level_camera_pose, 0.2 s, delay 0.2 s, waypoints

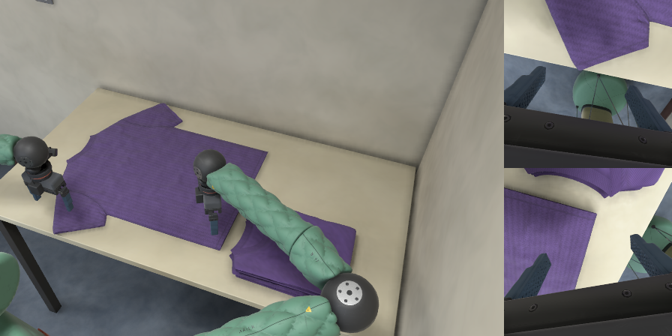R -89 1040 838, 0 100 0, 15 0 -99, 110. L -587 1059 897, 0 100 0, 94 0 -34, 110. Base. Camera 1192, 2 71 71, 100 -3 0
R478760459500600500515500401110 L353765474500600500594500466110 B500500500

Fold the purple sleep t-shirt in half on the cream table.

R478762459500600499521500402070 L353767474500600500594500466074
